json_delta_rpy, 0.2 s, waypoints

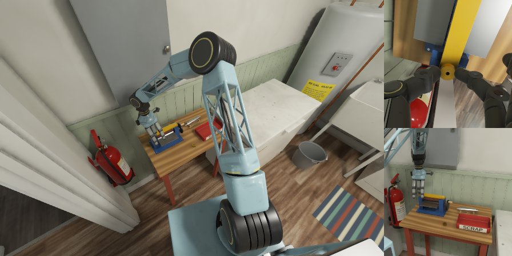R 702 274 162, 1 0 -100, -85 -52 -1, 21, tips 0 -24 175, 30 94 176, 0 21 178, -30 95 176. Camera 16 182 916, 64 -18 -75, -27 -96 0

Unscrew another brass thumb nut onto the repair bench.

{"arm": {"position": {"x": 0.5, "y": -1.9, "z": -0.2}, "rotation": {"roll": 0.0, "pitch": 0.0, "yaw": -0.5}, "grip": 0.04, "thumb": {"thumb_x": 0.0, "thumb_y": 5.0, "thumb_z": -1.0}, "index": {"index_x": 0.0, "index_y": 0.1, "index_z": -0.1}, "middle": {"middle_x": 0.0, "middle_y": -10.0, "middle_z": -3.0}, "ring": {"ring_x": 0.0, "ring_y": -0.3, "ring_z": 0.1}}}
